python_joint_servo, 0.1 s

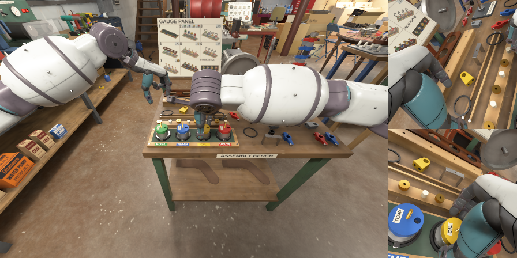R joints 122 37 -88 121 51 -96 97, 694 -39 51, -2 1 -100, 97 -26 -2, 64, tips 22 16 153, 30 100 155, 6 100 155. L joints 110 47 -60 100 79 -71 4, 812 152 133, 0 0 -100, -71 70 -1, 45, tips 22 -13 153, 21 -103 155, 9 -54 93. Torso joints 274. Base. Head 0 43. Camera 263 0 448, 73 0 -68, 0 -100 0
right.servo_j([2.130, 0.637, -1.543, 2.117, 0.891, -1.680, 1.697])
right.gripper.move(0.064)
right.move_thumb(0.022, 0.016, 0.153)
right.move_index(0.030, 0.100, 0.155)
right.move_middle(0.006, 0.100, 0.155)
left.servo_j([1.917, 0.822, -1.054, 1.746, 1.374, -1.247, 0.074])
left.gripper.move(0.045)
left.move_thumb(0.022, -0.013, 0.153)
left.move_index(0.021, -0.103, 0.155)
left.move_middle(0.009, -0.054, 0.093)
torso.move(0.274)
base.move(0.000, 0.000, 0.000)
head.move(0.001, 0.750)

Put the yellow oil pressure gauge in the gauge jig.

right.gripper.move(0.071)
right.move_thumb(0.022, -0.001, 0.154)
right.move_index(0.025, 0.119, 0.156)
right.move_middle(0.007, 0.065, 0.130)
left.gripper.move(0.046)
left.move_thumb(0.021, -0.013, 0.154)
left.move_middle(0.009, -0.055, 0.093)
